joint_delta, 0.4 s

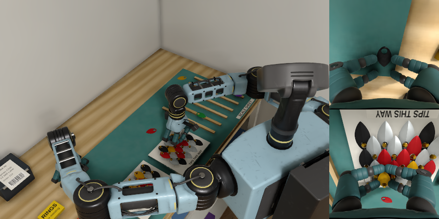R joints 87 -3 -89 76 89 -91 -36, 419 97 30, -4 -2 -100, -43 91 0, 0, tips 19 -6 108, 19 7 108, -19 15 109, -19 -16 109. L joints 95 76 -103 80 -88 80 123, 471 510 3, 2 1 -100, -50 87 0, 23, tips 18 20 109, 19 -20 109, -19 -20 109, -19 20 109. Torso joints 638. Base. Camera -326 545 1023, 64 -34 -69, -48 -88 -2

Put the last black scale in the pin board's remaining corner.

R503499502499502497499527t500483501i500515501m500506501r500494501 L498499499500500496501487t500492500i500507500m500508500r500492500 B500500500
